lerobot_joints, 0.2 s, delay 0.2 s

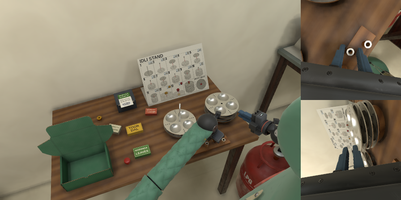R joints 37 87 -99 131 -60 -62 -141, 491 -467 134, 98 1 -21, -21 0 -98, 12. L joints 35 5 -74 101 -142 80 -3, 507 -317 38, 4 -40 -91, -99 -11 1, 30. Torso joints 850. Base. Camera 100 246 991, 63 -33 -71, -54 -83 -9
{"right_j1.pos": 36.8, "right_j2.pos": 87.3, "right_j3.pos": -98.8, "right_j4.pos": 130.8, "right_j5.pos": -60.4, "right_j6.pos": -62.0, "right_j7.pos": -141.1, "right_grip.pos": 11, "left_j1.pos": 35.2, "left_j2.pos": 5.0, "left_j3.pos": -74.1, "left_j4.pos": 100.8, "left_j5.pos": -142.5, "left_j6.pos": 79.7, "left_j7.pos": -3.0, "left_grip.pos": 27, "t1.pos": 849.6, "forward.pos": 0.0, "left.pos": 0.0, "turn_left.pos": 0.0}

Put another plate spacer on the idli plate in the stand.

{"right_j1.pos": 36.8, "right_j2.pos": 87.3, "right_j3.pos": -98.8, "right_j4.pos": 130.7, "right_j5.pos": -60.4, "right_j6.pos": -62.0, "right_j7.pos": -141.1, "right_grip.pos": 11, "left_j1.pos": 35.1, "left_j2.pos": 5.1, "left_j3.pos": -74.1, "left_j4.pos": 100.8, "left_j5.pos": -142.5, "left_j6.pos": 79.3, "left_j7.pos": -3.2, "left_grip.pos": 0, "t1.pos": 849.6, "forward.pos": 0.0, "left.pos": 0.0, "turn_left.pos": 0.0}
